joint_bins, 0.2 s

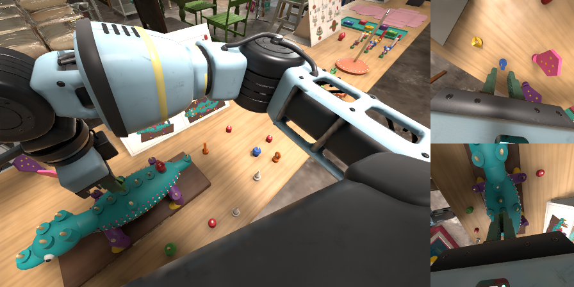R joints 122 -4 -81 91 92 -99 -12, 405 104 161, -1 0 -100, 95 30 -1, 7. L joints 126 28 -109 57 -77 79 -108, 664 271 69, 1 -1 -100, -71 70 -1, 24. Torso joints 359. Base. Camera 199 -29 472, 56 -24 -80, -39 -92 0

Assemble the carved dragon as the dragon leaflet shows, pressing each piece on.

128 128 128 127 128 128 128 0 126 128 128 127 127 126 128 55 128 128 128 128
